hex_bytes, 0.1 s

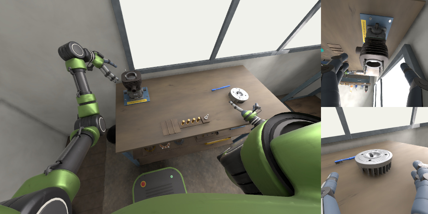R 601 667 494, 13 18 98, 99 4 -14, 126, tips 0 -89 137, 12 88 138, -12 88 138. L -285 461 584, 56 82 13, -23 1 97, 120, tips 0 69 145, 12 -68 147, -12 -67 147. Base. Camera 709, 0 82 57, 100 0 0

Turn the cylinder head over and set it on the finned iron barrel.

8008008008008008000008008008008008008008008008008008008008008008000C8800800800800800800800800800800800800
